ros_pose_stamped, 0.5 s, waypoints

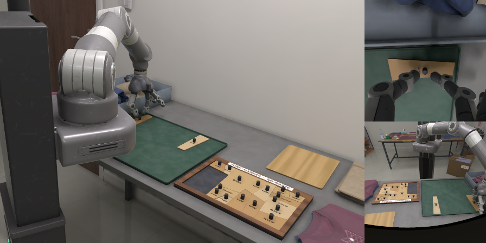R 486 603 53, 2 0 -100, 95 30 2, 21, tips 0 -24 176, 30 125 156, 0 21 178, -30 124 157. Base. Camera -195 -849 713, 49 77 -40, 86 -51 8
pose: {position: {x: 0.4861, y: 0.6035, z: 0.0528}, orientation: {x: 0.592, y: 0.806, z: 0.009, w: 0.008}}
gripper: {position: 0.0214}
thumb: {thumb_x: 0.0000, thumb_y: -0.0237, thumb_z: 0.1761}
index: {index_x: 0.0303, index_y: 0.1252, index_z: 0.1563}
middle: {middle_x: 0.0000, middle_y: 0.0210, middle_z: 0.1781}
ring: {ring_x: -0.0303, ring_y: 0.1242, ring_z: 0.1573}
base: {forward: 0.0000, left: 0.0000, turn_left: 0.000}

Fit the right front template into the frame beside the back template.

pose: {position: {x: 0.4867, y: 0.6027, z: 0.0327}, orientation: {x: 0.592, y: 0.806, z: 0.008, w: 0.008}}
gripper: {position: 0.0210}
thumb: {thumb_x: 0.0000, thumb_y: -0.0236, thumb_z: 0.1762}
index: {index_x: 0.0303, index_y: 0.1260, index_z: 0.1559}
middle: {middle_x: 0.0000, middle_y: 0.0208, middle_z: 0.1780}
ring: {ring_x: -0.0303, ring_y: 0.1235, ring_z: 0.1578}
